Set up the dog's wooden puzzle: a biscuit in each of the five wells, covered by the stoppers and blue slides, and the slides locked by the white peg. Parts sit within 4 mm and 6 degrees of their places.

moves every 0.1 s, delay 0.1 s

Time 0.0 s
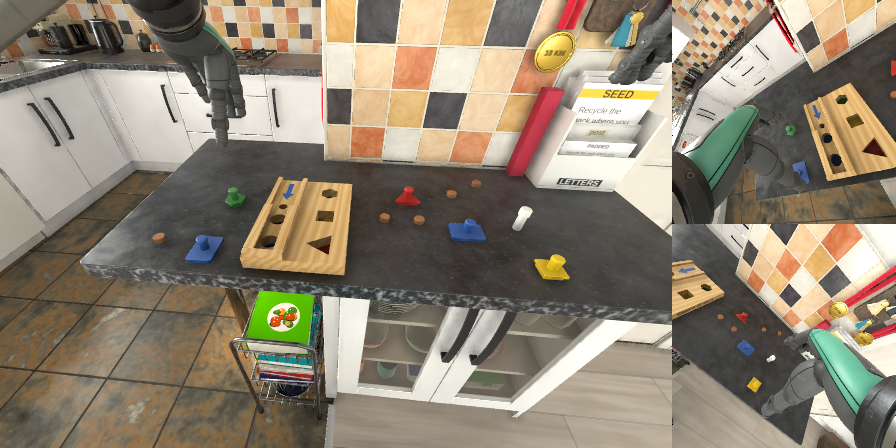C540 R587516330499600500491500600096t515488623i521606624m504606625r487607622l472604602e624523253 L461535354500600500509500400096t515512623i521394624m504394625r487393622l472396602e404527282

hold
B502500500
B508500500
B516501500
B525501500
B531501500
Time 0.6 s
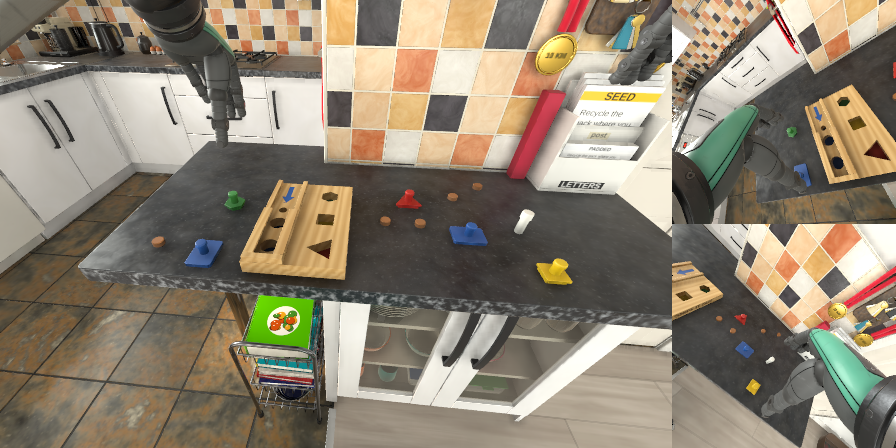C539 R587516330499600500491500600096t515488623i521606624m504606625r487607622l472604602e624523254 L461534354500600500509500400096t515512623i521394624m504394625r487393622l472396602e404527283

R499501504 B536501500
B538502499
B538502499
B536501500
B532501500
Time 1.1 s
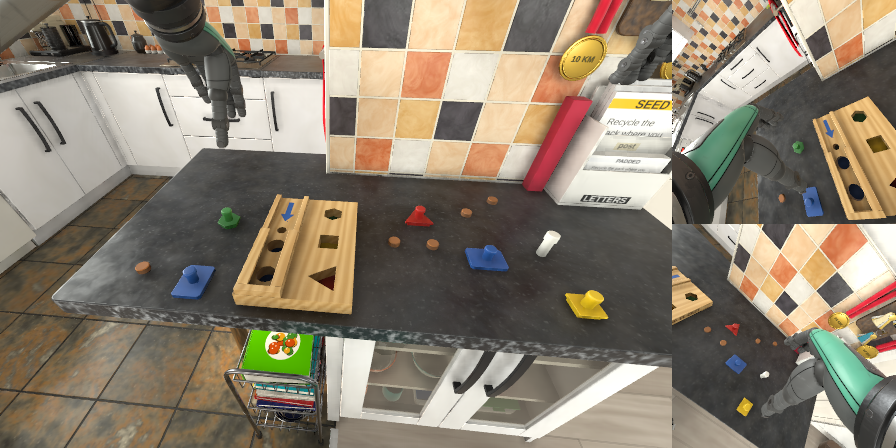C540 R587516330499600499491500600096t515488623i521606624m504606625r487607622l472604602e624522252 L461535354500600499509499400096t515512623i521394624m504394625r487393622l472396602e404527282

B527501500
B520501499
B512500500
hold
hold
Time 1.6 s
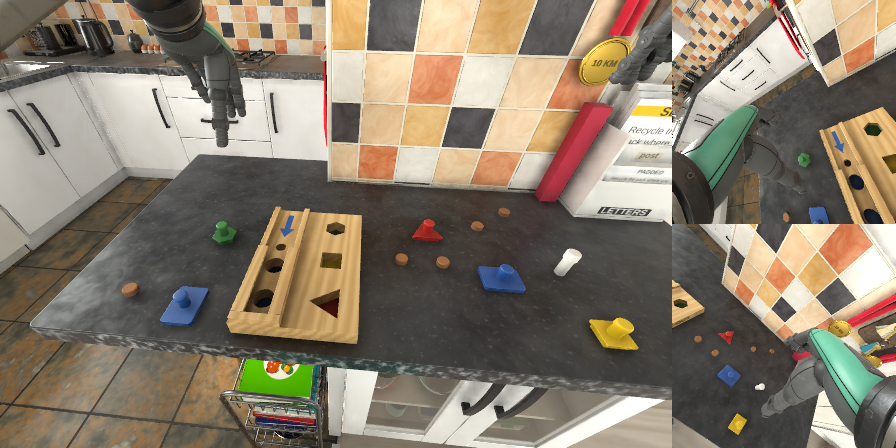C540 R587516330499600499491501600096t515488623i521606624m504606625r487607622l472604602e624522252 L461535354500600499509499400096t515512623i521394624m504394625r487393622l472396602e404527281

hold
hold
hold
hold
hold
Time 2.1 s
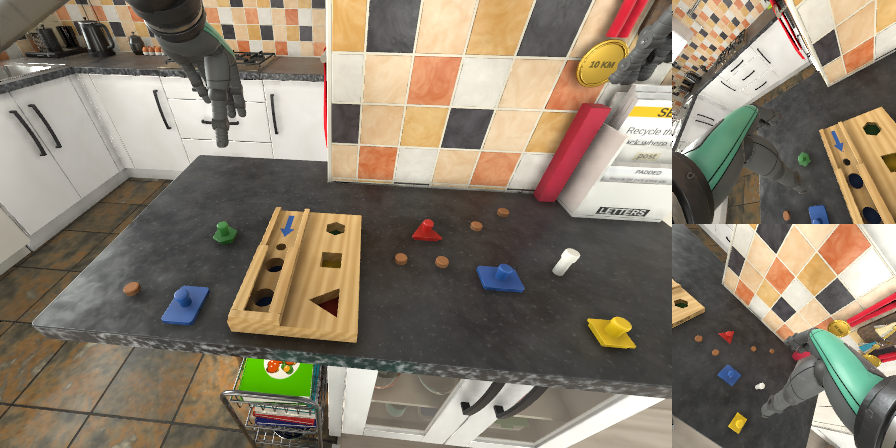C540 R587516330499600500491500600096t515488623i521606624m504606625r487607622l472604602e624523252 L461535354500600499509499400096t515512623i521394624m504394625r487393622l472396602e404527282

hold
hold
hold
hold
Ri499500500m500495500r500499500
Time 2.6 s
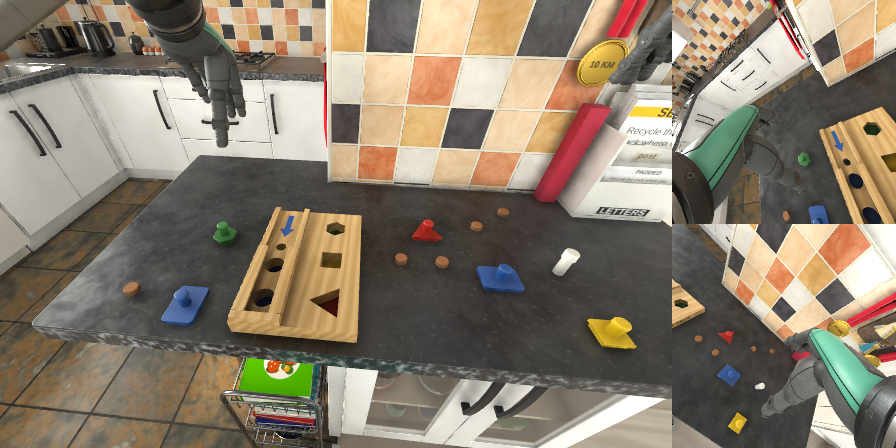C540 R587516330499600500491500600096t515488623i521606624m504606625r487607622l472604602e624523253 L461535354500600500509500400096t515512623i521394624m504394625r487393622l472396602e404527282

Ri497500500m500471496r500482501l500495503
Ri495500500m501446477r501452490l503467506
Ri495500500m502447460r502437461l507440489
Rm502468455r502455449l507442460
Rl502470454
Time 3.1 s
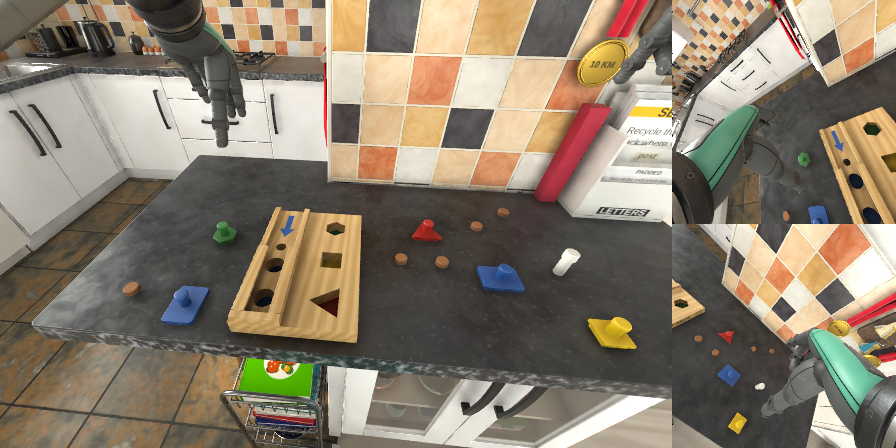C540 R587516330499600500491500600074t515488623i516605624m505549595r489547599l477556602e624523253 L461535354500600500509500400096t515512623i521394624m504394625r487393622l472396602e404527282

Rm500499489r501498480l500494469
Rm500499496l501501489
Rr500500495l501500496
R500500500t500502501i500492502
R497506501t500507502i500487502
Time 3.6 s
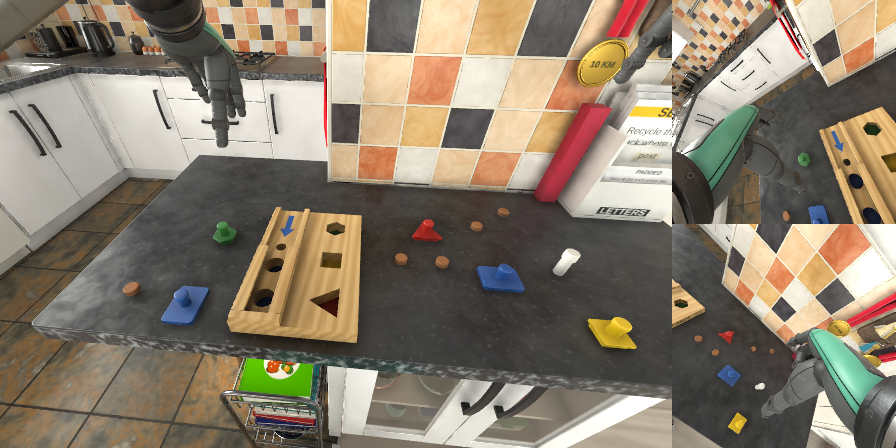C540 R587516330499600500491500600071t515488623i515604624m506543574r490540566l479539560e624523253 L461535354500600500509500400096t515512623i521394624m504394625r487393622l472396602e404527282

R493513502t500512501i500484501
R487524505500499500500t500513501i500488500
R483534507500498500500t500510500i500490500
R478542509500498500500i500488500
R476546510t500503498i500488500
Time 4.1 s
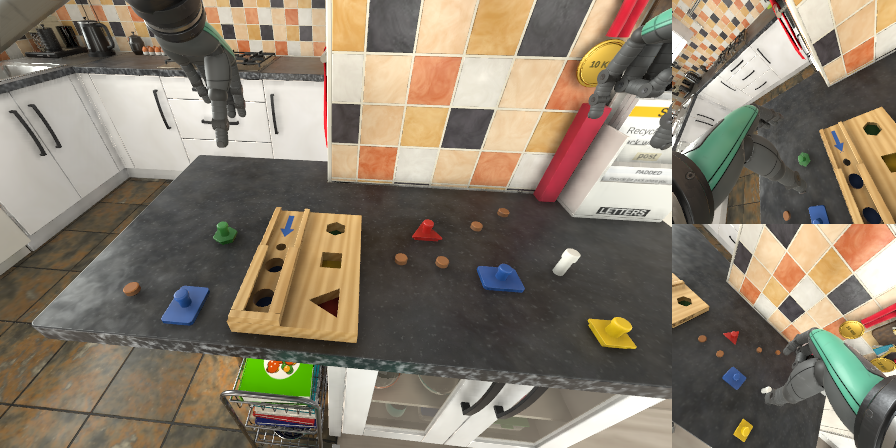C540 R580529333500600499489501599044t515504625i515582626m506543574r490540566l479539560e625526251 L461535354500600500509500400096t515512623i521394624m504394625r487393622l472396602e404527282

R475548510500498500500t500508500i500489500
R475548510t500511500i500495500
R475547510501498500500t500511500i500497500
R475547510501498501500t500509500
R475547510501498501500t500499500i500497500
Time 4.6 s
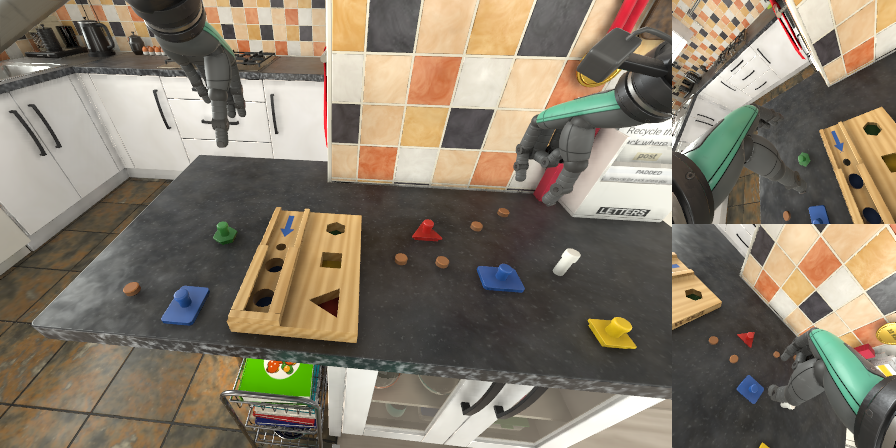C540 R568554338500600500486500599027t515516625i515573626m506543574r490540566l479539560e625529253 L461535354500600500509500400096t515512623i521394624m504394625r487393622l472396602e404527282

R475548510500498500500t500503500i500493499m500501499r500500499l500500499
R475547510500498500500t500503500i499500500m500501500r500501500l501500500e496502516
R476547510t500506500i500502500r500501500e494502517
R478543509501499500500m500500501r500500501e493502518
R481540508501499500500i500501500
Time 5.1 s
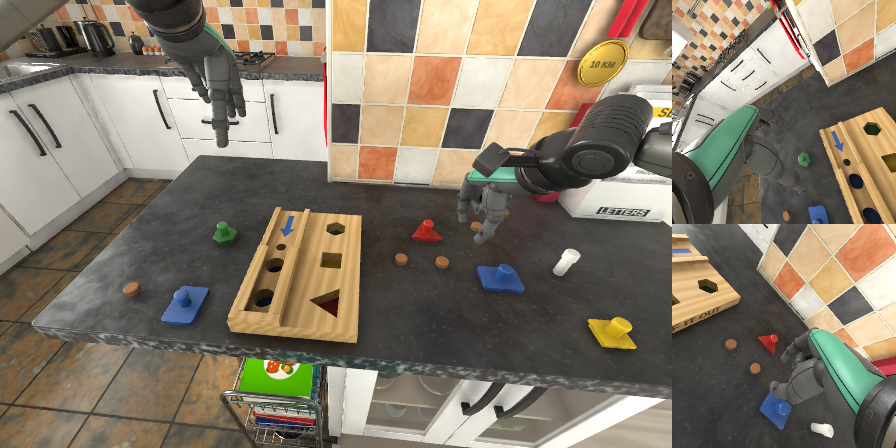C540 R555578343500600499484501599022t515521625i515572626m506544574r490541566l479539560e622531261 L461535354500600500509500400096t515512623i521394624m504394625r487393622l472396602e404527282

R487530506501499500500
R494520503
R498510500
R500505499
hold
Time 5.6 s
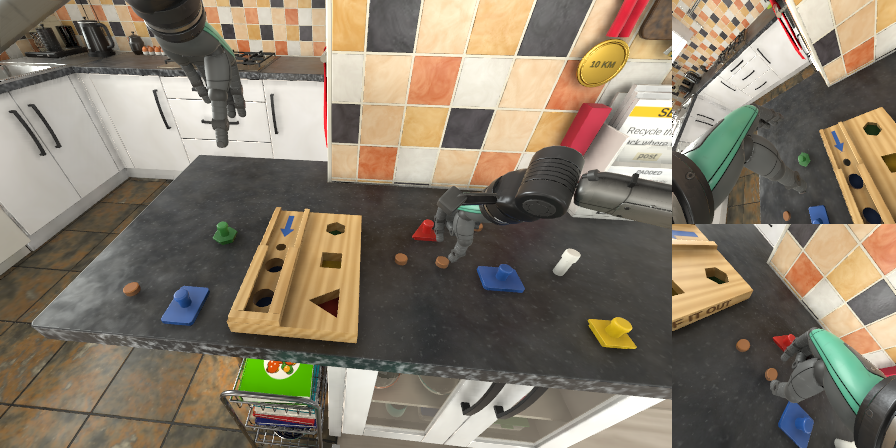C540 R552588345500600500483500598022t515521625i515572625m506544574r490540567l479539560e620532265 L461535354500600500509500400096t515512623i521394624m504394625r487393622l472396602e404527282

hold
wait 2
R500499500
R500498500
hold
hold
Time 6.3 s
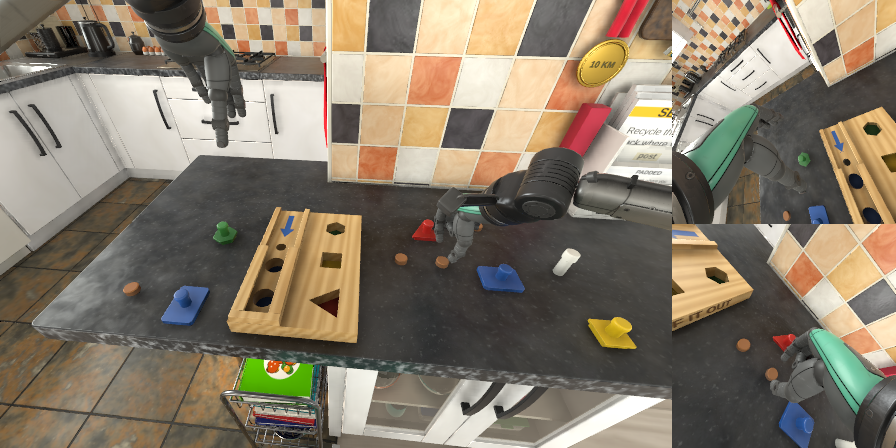C540 R552587345500600500483500599022t515521625i515572625m506544574r490540567l479539560e620532265 L461535354500600500509500400096t515512623i521394624m504394625r487393622l472396602e404527282

hold
R501505501
R503511503
R503517503
R503519502t500503500i500497500
R501518501t500506499i500495499m500500499r500500499l500500499
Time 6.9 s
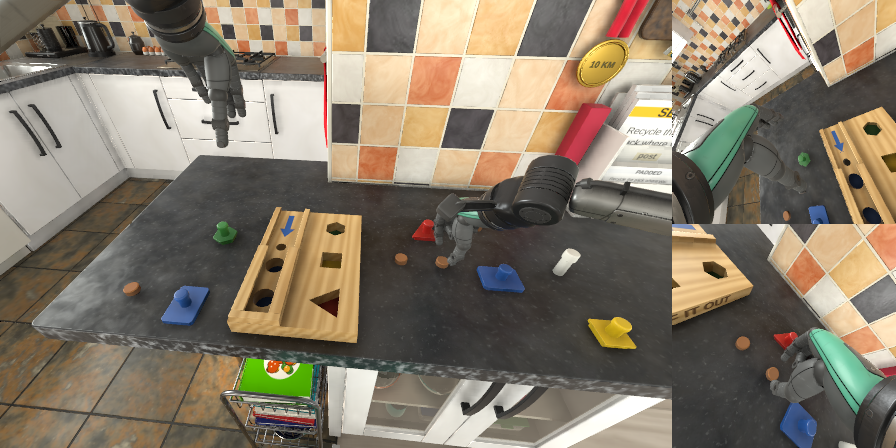C540 R553592346500600500483500599021t515521625i515572625m506544574r490540567l479539560e620534265 L461535354500600500509500400096t515512623i521394624m504394625r487393622l472396602e404527282

R500514500t500502500i500498500m500500501l499500500
R500508499m500500501
Rt500499500m500500501
R500500500l501500500
Rt500503500i500497500
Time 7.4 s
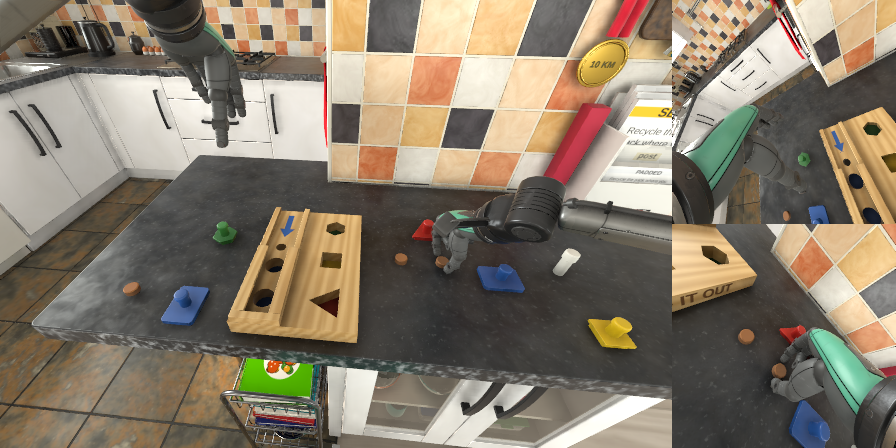C540 R553597346500600500483500599017t515524624i515570626m506543575r490540566l478539560e620535265 L461535354500600500509500400096t515512623i521394624m504394625r487393622l472396602e404527282

Rt500505500i500495500
Rt500505500i500495500
Rt500505500i500495500
Rt500504500i500494500
Rt500503499i500496499m500500499
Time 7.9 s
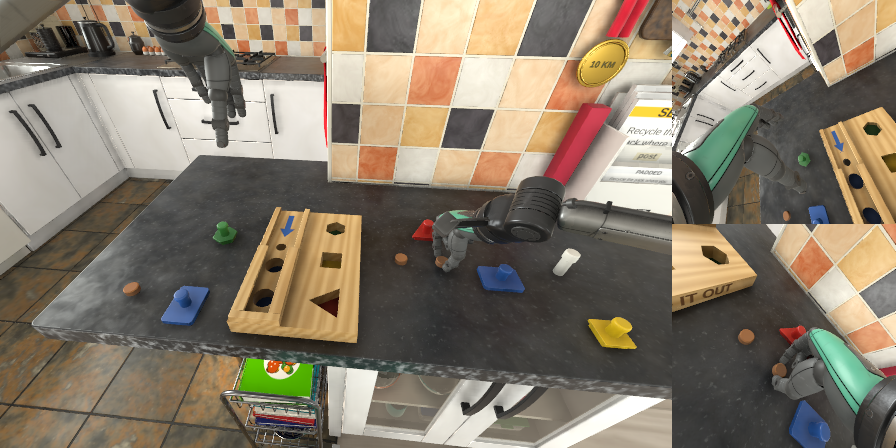C540 R553597346500600500483500599010t515529625i515565626m506543575r490540566l479539559e620535266 L461535354500600500509500400096t515512623i521394624m504394625r487393622l472396602e404527282

Rt500507498i501492498m500500497r500501498l500501498
R500500500499500500500t500509497i501492497r500500497l501500497
R500499500t500511497i501491497m500500497r500500497l501500497
R500492500m500500497r500500497l501500497
R498484499t501509498m500500497r500500497
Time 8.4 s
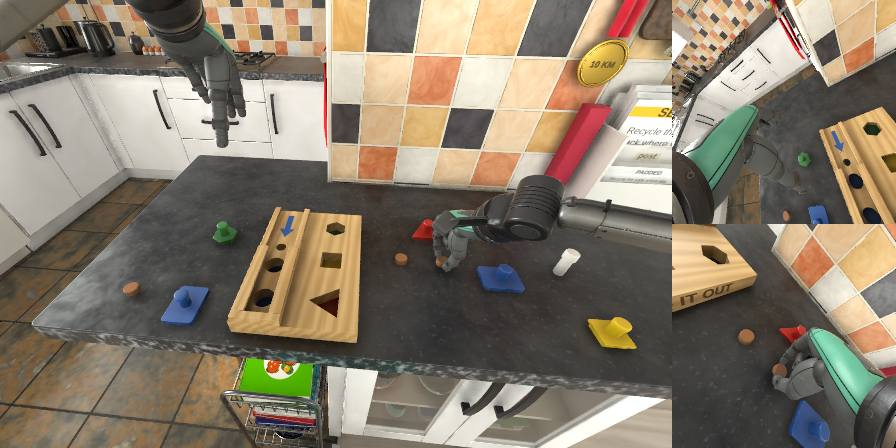C540 R553596346500600499483501599009t515530624i515564625m506544571r490540562l479539556e620534266 L461535354500600500509499400096t515512623i521394624m504394625r487393622l472396602e404527282

R488475498500498500500m500500497r500500497l500500498
R476470497500496500500m500500497r500500497l500500498
R462473496500494500500e489489520
R453480495500494500500t501510498m500500497r500501497l500501498e482489528
R448487494500493500500e478491531
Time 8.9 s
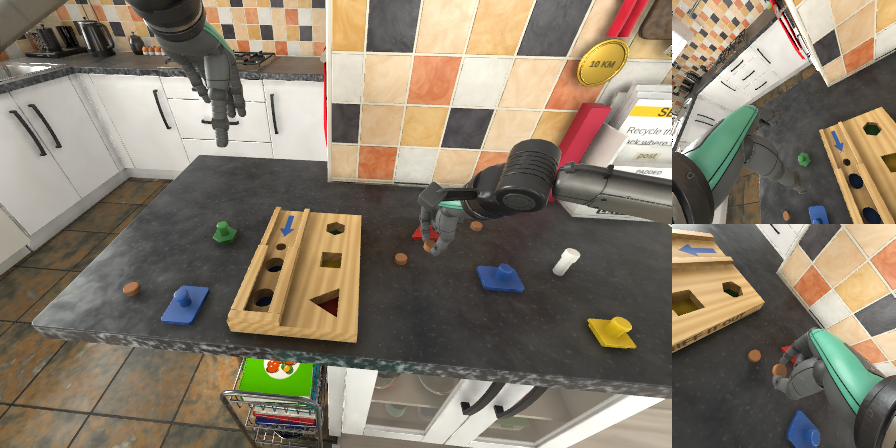C540 R539584344500600500476500597009t515530624i515564625m507544567r490540558l479540553e616530273 L461535354500600499509499400096t515512623i521394624m504394625r487393622l472396602e404527282

R446491494500493500500m500500497e475493532
R446493494500492500500r499501499l500501499e472494532
R446493494500492500500e470496531
R447493494500493501500m500501499r500501499l500501499e467495529
R449496494500493501500e467496526
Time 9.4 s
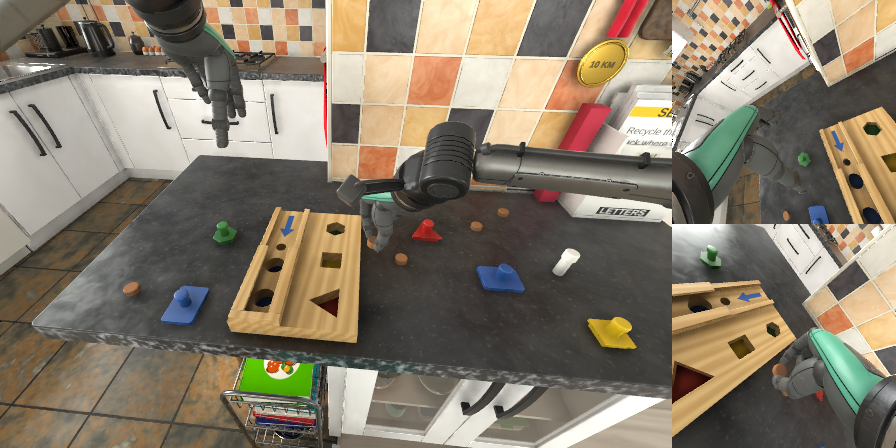C540 R512580341500600499464501593009t515530625i515564625m507544564r490542557l478541551e601527289 L461535354500600500509500400096t515512623i521394624m504394625r487393622l472396602e404527282

R458500495501494500500e470498521
R469504496500496500500r500502499e477500515
R483508497500498501500
R494509499
R501507500
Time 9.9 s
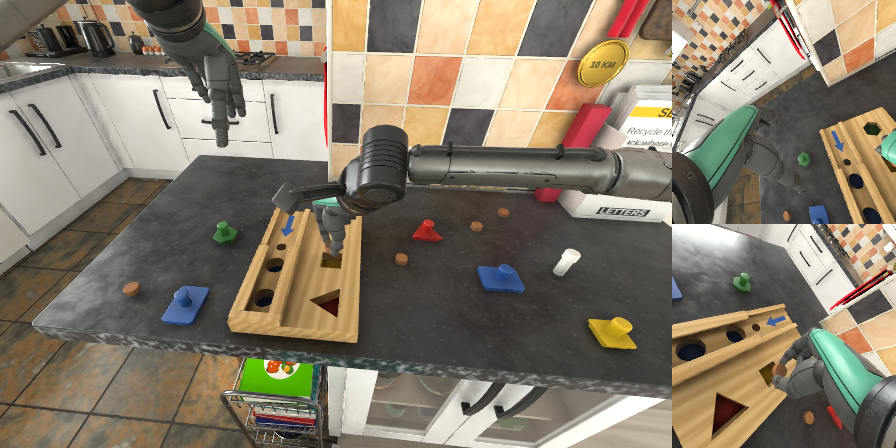C540 R498583340500600499458500591009t515530625i515564625m507545563r490543556l478542551e591528296 L461535354500600500509500400096t515512623i521394624m504394625r487393622l472396602e404527282

R501504500
hold
hold
hold
hold
R501505502
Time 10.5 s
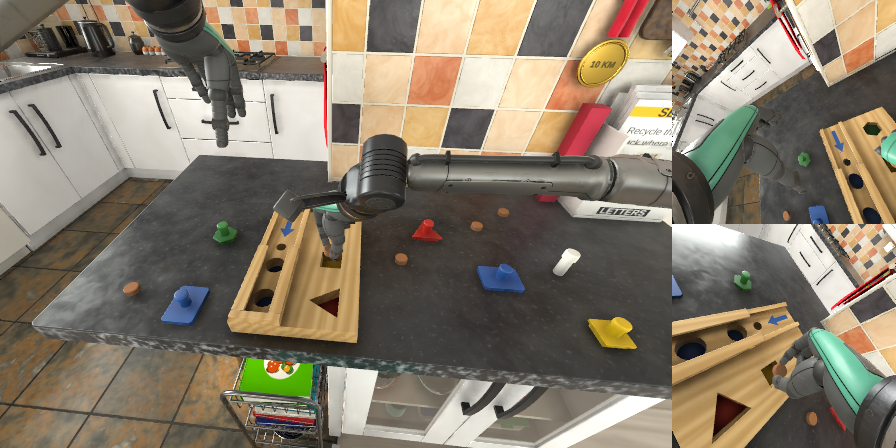C540 R498584340500600499458500591009t515530625i515564625m507545563r490543555l478542551e591528295 L461535354500600500509500400096t515512623i521394624m504394625r487393622l472396602e404527282

R501510504t501507498i501493498r499499501
R501513503t501506498i501494499m500500502r500499502l501500501
R501510502t501505499r500499503l501499502
R501507500i501495499m500499503r500499503l501499503
R500503500t500503499i500496499l500500501
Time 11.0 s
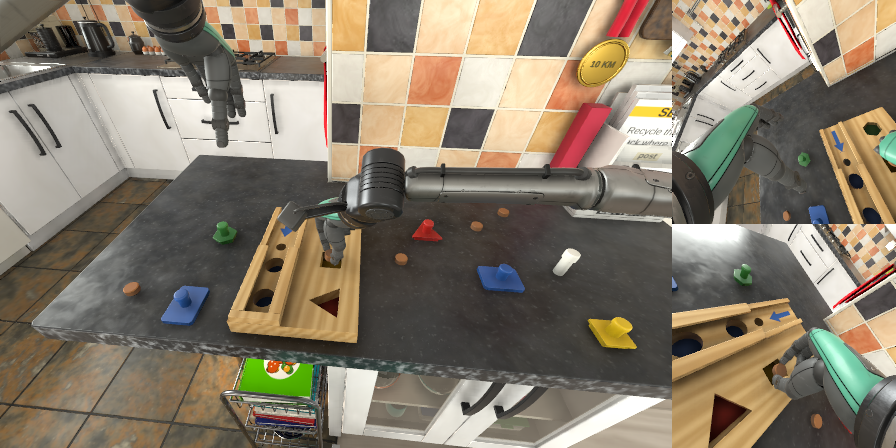C540 R498589341500600499458500591010t515530625i515564626m507544565r490542558l479541553e591531296 L461535354500600500509499400096t515512623i521394624m504394625r487393622l472396602e404527282

Rt500502500i500499500m500500499r500500499l500501499
Rt500500499i500501500
R500500500t500499500i500501500
Rt500498500i500502500
Rt500497500i500502500
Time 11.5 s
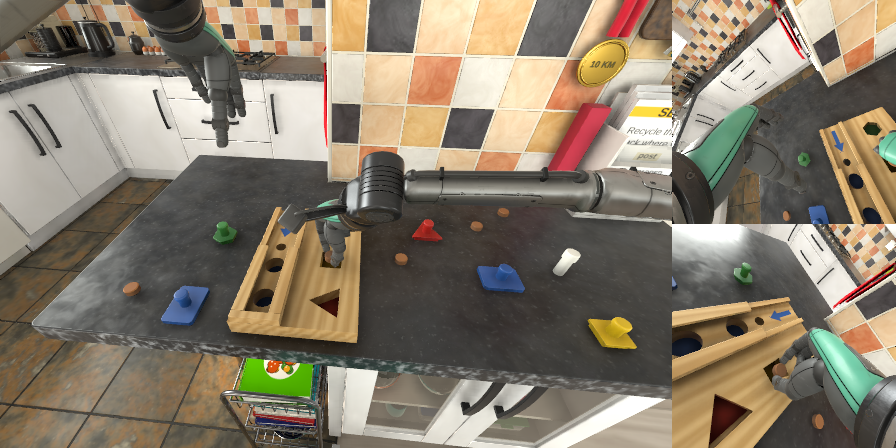C540 R498589341500600499458500591012t515528624i515566626m507544564r490542558l478542552e591531296 L461535354500600500509500400096t515512623i521394624m504394625r487393622l472396602e404527282

Rt500497500i500503500
Rm500499503r500500502l500499501
Rm500500506r500499504l500498505
Rt500499500m500499507
R500499499m500500503l500499502
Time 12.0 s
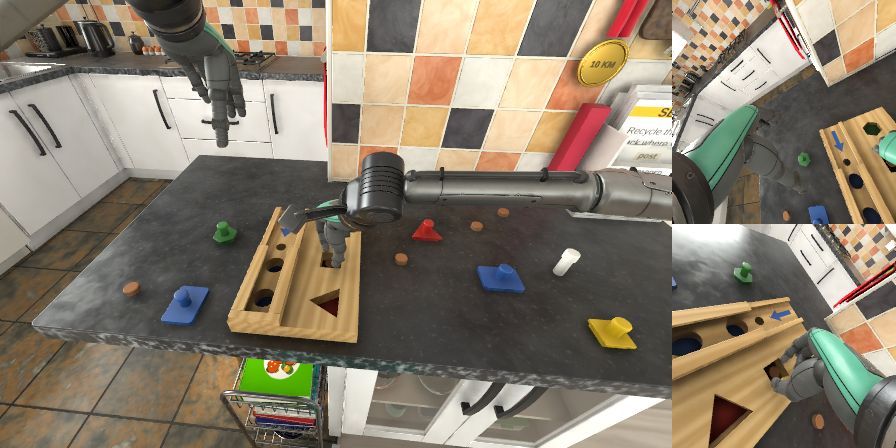C540 R498589341500600500458500591016t515525624i515569626m507544569r490541561l478540556e591531296 L461535354500600500509500400096t515512623i521394624m504394625r487393622l472396602e404527282

R500495499m500500502r500500502l500500502
R500490500m500500502
R500487500r500500502
R500488500m499500502r500500502l501500502
R500492499m499500502
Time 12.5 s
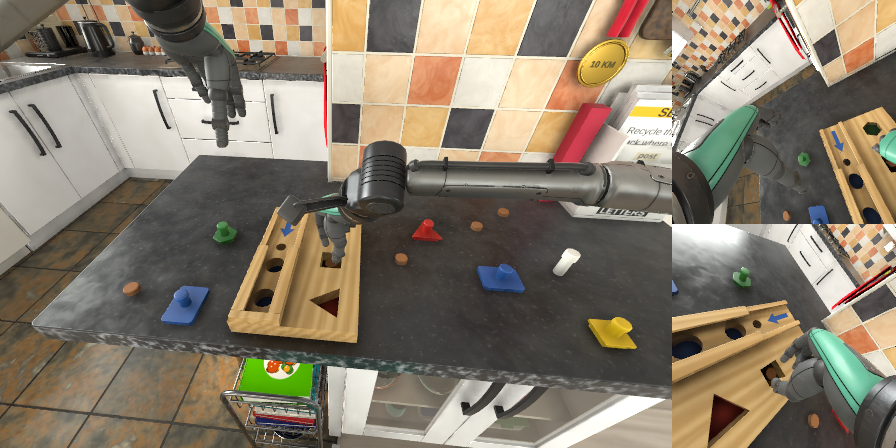C540 R498585341500600500458500591017t515525624i515569626m507543572r490541564l478540558e591529296 L461535354500600500509500400096t515512623i521394624m504394625r487393622l472396602e404527282

Rr500500502
R500499500
Rr500499501
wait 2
R505496502t500497500i500502499
R512493505500501500500e507494495
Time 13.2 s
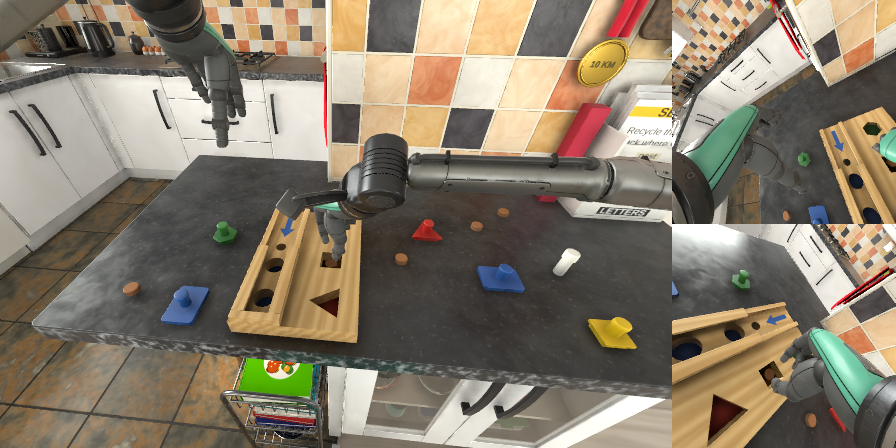C540 R499584341500600499458500591017t515524624i515570626m506543574r490540566l479539559e592529295 L461535354500600500509500400096t515512623i521394624m504394625r487393622l472396602e404527282

R525492510500503500500i500502500
R536494514500505500500
R546497517500506499500
R550499519500506499500
R551500520500506500500e525501478
